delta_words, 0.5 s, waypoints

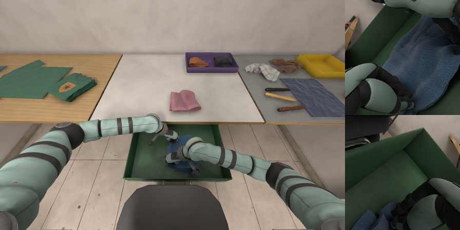R -2 618 146, 0 100 0, -100 0 1, 0, tips 12 28 104, 18 41 105, 3 41 106. L 0 618 261, 0 100 0, -100 0 1, 0, tips 14 -34 105, 18 -46 106, 5 -42 104. Base. Head 0 45. Camera 1329, 0 81 59, 100 0 0

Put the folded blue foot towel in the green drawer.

R right 3 up 3 near 1 tipaway 0 close 1t507541475i496473482m502484490 L right 2 up 2 away 1 tipaway 0t505458472i498527484m499512493 B500500500 E500500
